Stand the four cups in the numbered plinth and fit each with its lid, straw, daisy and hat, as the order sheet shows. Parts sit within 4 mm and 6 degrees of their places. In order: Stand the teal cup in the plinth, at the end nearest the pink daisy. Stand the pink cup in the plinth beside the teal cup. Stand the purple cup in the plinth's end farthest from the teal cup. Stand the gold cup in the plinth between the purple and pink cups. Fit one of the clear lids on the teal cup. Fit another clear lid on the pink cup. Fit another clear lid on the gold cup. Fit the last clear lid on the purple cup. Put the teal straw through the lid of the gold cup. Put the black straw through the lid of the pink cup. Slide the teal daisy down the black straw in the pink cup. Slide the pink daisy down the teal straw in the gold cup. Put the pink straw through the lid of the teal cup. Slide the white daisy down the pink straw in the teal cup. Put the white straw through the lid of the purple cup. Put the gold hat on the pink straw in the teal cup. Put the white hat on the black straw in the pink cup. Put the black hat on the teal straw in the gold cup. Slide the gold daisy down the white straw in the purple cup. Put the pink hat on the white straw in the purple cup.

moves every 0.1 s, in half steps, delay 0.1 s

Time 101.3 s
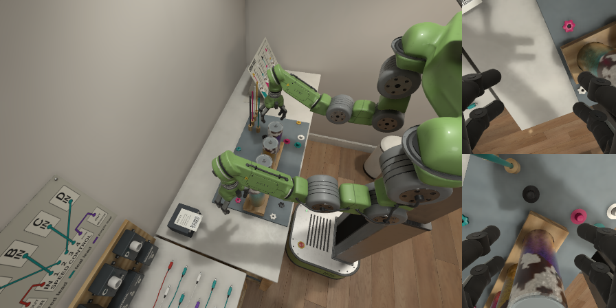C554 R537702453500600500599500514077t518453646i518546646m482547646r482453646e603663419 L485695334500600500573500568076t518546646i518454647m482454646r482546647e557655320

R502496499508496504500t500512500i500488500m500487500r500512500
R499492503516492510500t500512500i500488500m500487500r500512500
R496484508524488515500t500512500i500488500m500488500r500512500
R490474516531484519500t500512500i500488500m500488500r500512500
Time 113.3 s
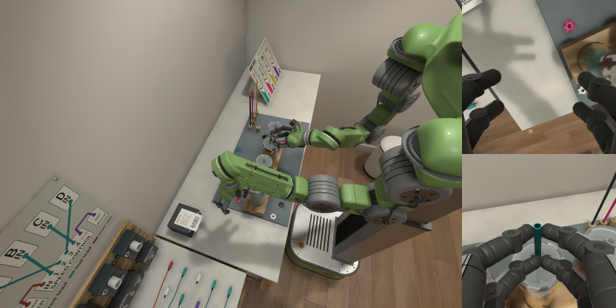C554 R532686406426547548554498584006t519488647i518510648m482508646r482494647e640688410 L485695334500600500573500568076t518546646i518454647m482454646r482546647e557655320

Rt500497500i500503500m500503500r500497500
Rt500495500i500507499m500507500r500491500
Rt500497500i500506499
Ri500504499m500505500r500493500
Ri500501500
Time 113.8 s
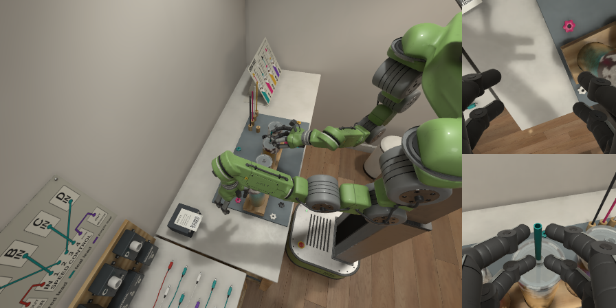C554 R532686406426547548554498584017t518483647i518516647m482514646r482486647e640688410 L485695334500600500573500568076t518546646i518454647m482454646r482546647e557655320

hold
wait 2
R502496499
R502490499
R504480501
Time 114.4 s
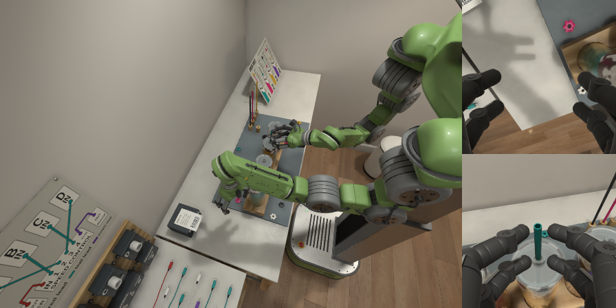C554 R532686406426547548554498584017t518483647i518517647m482516646r482484647e639688410 L485695334500600500573500568076t518546646i518454647m482454646r482546647e557655320

R503462501
R503438501
R499422509
R497414522500502500500
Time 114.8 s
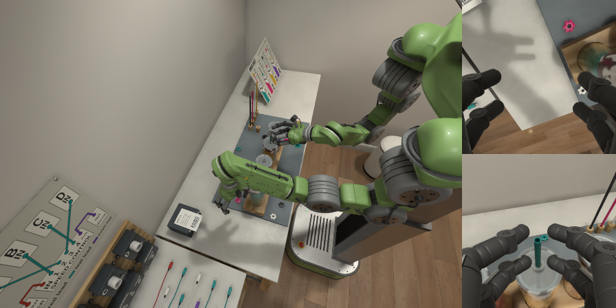C554 R533676406426547548554498584017t518483647i518517647m482516646r482484647e635686408 L485695334500600500573500568076t518546646i518454647m482454646r482546647e557655320

R491426543
R485452564500504500500
R479482585
R475508598501504502500
